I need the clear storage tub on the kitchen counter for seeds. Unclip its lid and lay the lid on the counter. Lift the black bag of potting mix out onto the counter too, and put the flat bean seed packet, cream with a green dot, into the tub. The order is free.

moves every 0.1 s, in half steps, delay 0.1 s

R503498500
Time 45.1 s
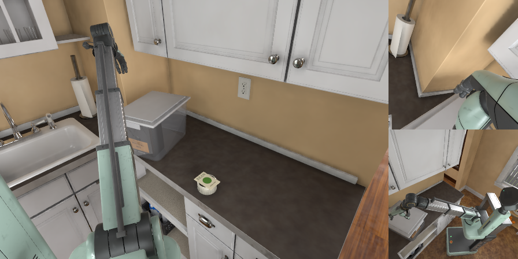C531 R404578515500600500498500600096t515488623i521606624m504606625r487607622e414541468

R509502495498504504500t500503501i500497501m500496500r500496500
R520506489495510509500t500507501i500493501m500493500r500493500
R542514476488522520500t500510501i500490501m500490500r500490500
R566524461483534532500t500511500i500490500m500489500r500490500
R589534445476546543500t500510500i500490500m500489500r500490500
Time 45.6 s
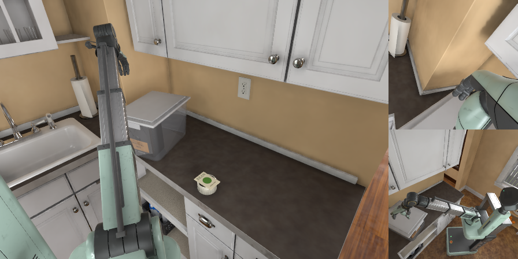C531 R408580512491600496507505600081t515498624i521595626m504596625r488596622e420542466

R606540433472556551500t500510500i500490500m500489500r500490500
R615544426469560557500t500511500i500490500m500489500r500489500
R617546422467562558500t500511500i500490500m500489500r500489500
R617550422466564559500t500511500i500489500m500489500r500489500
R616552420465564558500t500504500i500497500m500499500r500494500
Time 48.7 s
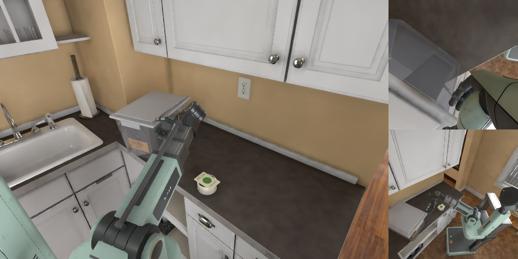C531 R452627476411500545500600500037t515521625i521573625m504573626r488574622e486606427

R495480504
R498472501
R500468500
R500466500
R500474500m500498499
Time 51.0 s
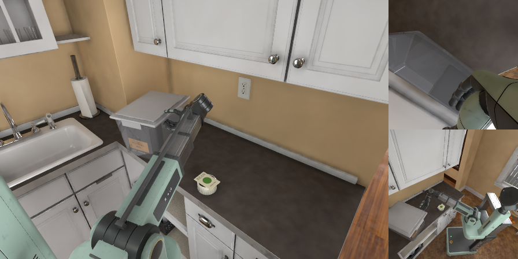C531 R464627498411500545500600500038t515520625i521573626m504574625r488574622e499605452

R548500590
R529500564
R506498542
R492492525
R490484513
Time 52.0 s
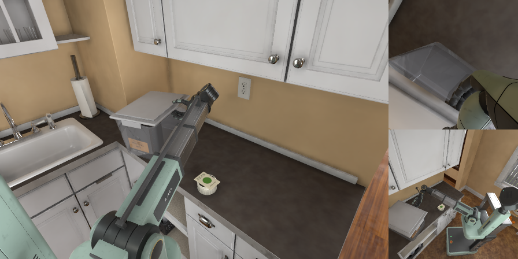C531 R471623514411500546500600500039t515520625i521574626m504574625r488574622e505600465

R545500479
R549504475
R546510477
R534516482
R521524491
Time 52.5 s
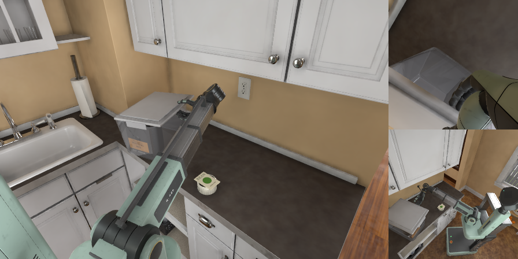C531 R479623510411500546500600500038t515520625i521574626m504574626r488574622e512601461

R504528505
R489524522
R477516535i500499499
R469508544
R473504540
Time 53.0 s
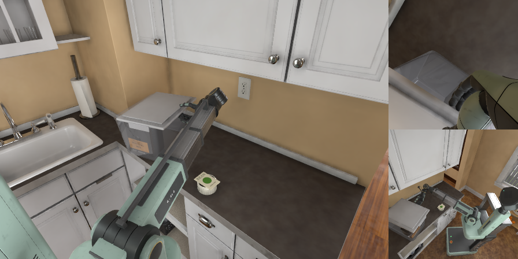C531 R478628512411500545500600500037t515520625i521573625m504573625r488574622e510605465

R482502528i500501501
hold
hold
R498498501
hold
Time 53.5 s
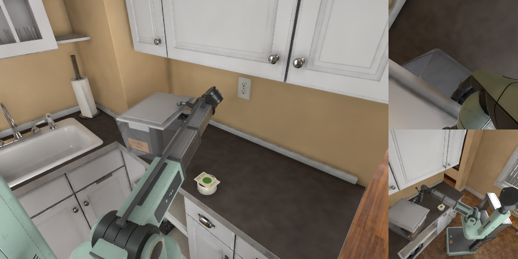C531 R475628516411500546500600500038t515520625i521574626m504573625r488574622e509605468

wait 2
Rt500502500i500497500m500498500r500498500
Rt500506500i500493500m500495500r500495500
Rm500495500r500495500
Rt500505500i500493500m500495500r500495500
Rt500505500i500493500m500495500r500495500
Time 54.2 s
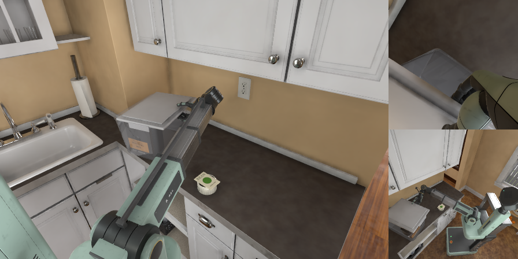C531 R475628516411500546500600500026t515526625i521567626m504568625r488569622e509605468

Rt500505500i500496500m500495500r500495500
Rt500505500i500499499m500495500r500495500
Rt500500499m500494500r500495500
Rt501509498i500491498m500497499r500493500
Rt503527489i499482494m500493496r500496498
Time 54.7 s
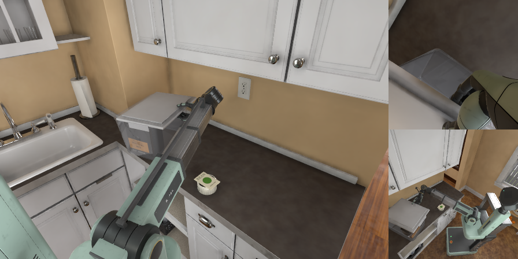C531 R475628516411500546500600500019t515528625i521563625m504562626r487562622e509605468

Rt506542479i499475490m500490494r501493497
Rt506545475i498474488m501488494r501492497
R502496499t507544476i500473488r501493498
R506480498
R510460497t506543476
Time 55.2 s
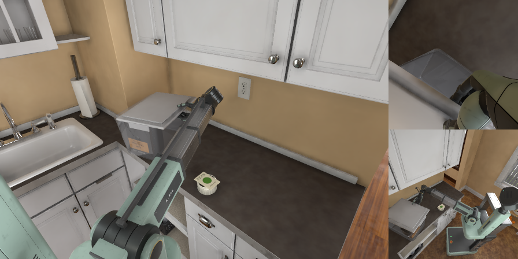C531 R476627516411500546501600500015t515531624i522561625m505562625r488562622e509605467

R513440494
R519428492
R525430487500500503500
R537438479501500504500
R560456463504502507500
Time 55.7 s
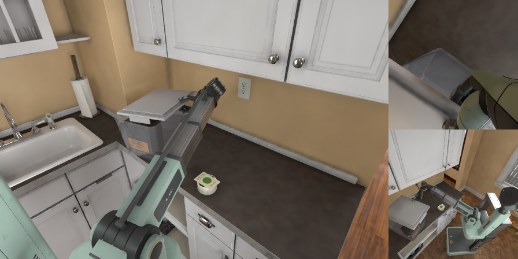C531 R480615514411500546500600500015t516531624i522561625m505562625r488561622e512594466

R584470444505504509500
R604484425504506507500
R614492411502508506500
R619496405501510504500
R619498402501512502500
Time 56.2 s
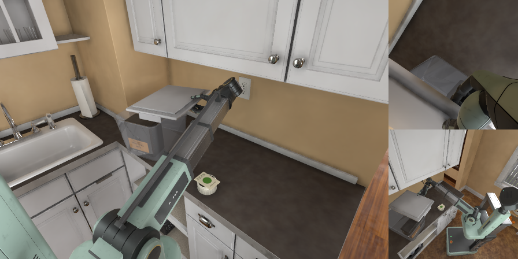C531 R499612500413496549497600502015t516531624i522561625m505562625r488561622e528593452

R618500400501514502500
R616500399500516500500
R615500397498516501500
R615504397497516500500
R615510397496516498500
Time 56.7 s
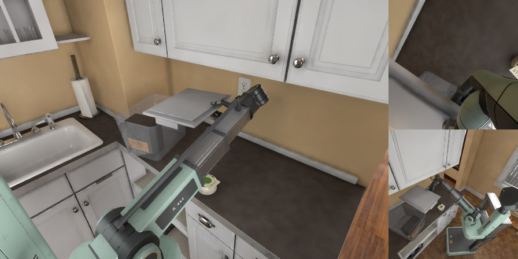C531 R523612481419497558497600502015t516531624i522561625m505562625r488561622e545593431

R612516397497518497500
R612522397497518497500
R609526397497518497500
R611532398499518498500t504543476i498472487m500489495r500493497
R609536400499518498500
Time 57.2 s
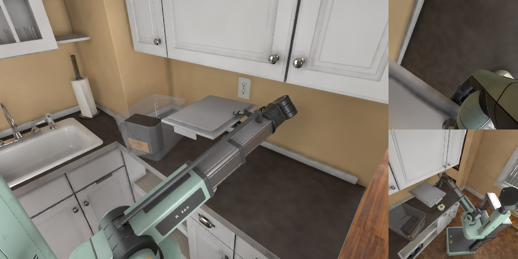C531 R545616461426500568500600500015t516531624i521561625m505562625r488561622e560596411

R609540400500518500500
R606542399500518500500
R606544399500518500500
R606546399500518500500
R605546401500518500500
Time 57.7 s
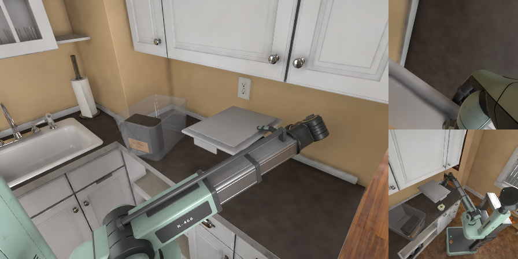C531 R567625441435500576500600500015t516531624i521561625m505561625r487560621e574603391

R605548401500518500500
R603552402500516500500
R603554402500514500500
R602558403500514500500
R602560403500512500500
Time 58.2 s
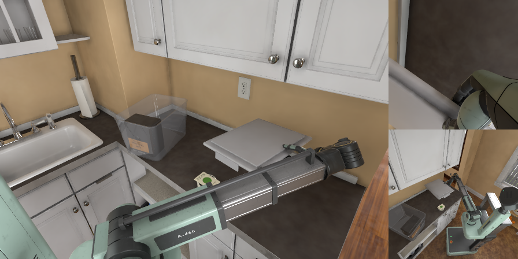C531 R588635422444500583500600500015t516531624i521561625m505561625r487560621e589611372

R599566406500510500500
R597572407499508498500
R591582412496506498500
R585590417495502497500t503543476m500490496r501495498
R571602431492500496500
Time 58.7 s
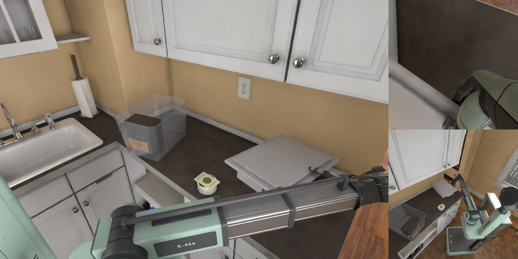C531 R608651404448502586501600499015t516531624i521561625m505561625r488560621e605623356

R555606447491500495500
R533594468486500493500
R517578483482500491500
R506558495481500490500
R500546500481500490500
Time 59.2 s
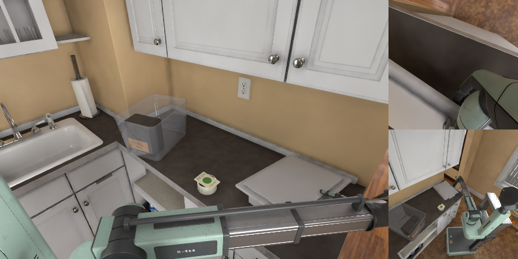C531 R615669396448512585506599490015t515531624i521561625m504562625r488561621e611635352

R497530503
R497514503
R497504503496500498500
hold
hold
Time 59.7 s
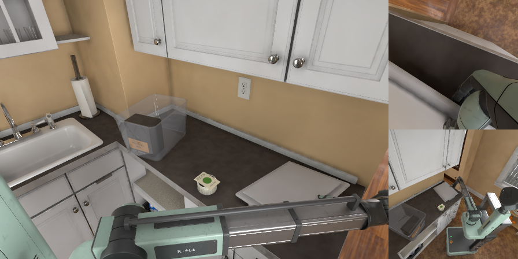C531 R615673396449519584510598484015t514531624i521561625m504562625r488562621e610636354

R500498503
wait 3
R498496504
hold
hold
R497500503491500495500t501524491i500485494m500495498r500497499
R497504503480500488500t501500500i500499500m500499500r500499500
R497510505469500481500t500499500i500501500m500501500r500501500
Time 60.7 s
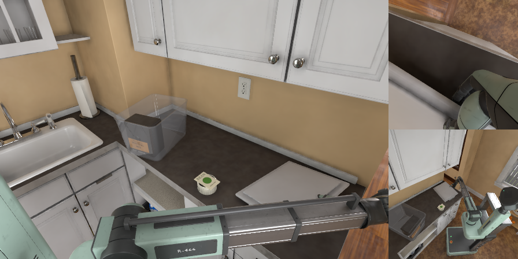C531 R615673396449522583511598481016t515531624i521562625m504562625r488562622e609634355

R497514505462500477500
R497516505458500475500t500500499i500501500m500501500r500501500
R497516505457500473500m500501500r500501500
R497512505454500473500t500496499i499504499m500505499r500505499
R497510505456500472500t500492500i499508499m500509499r500508499
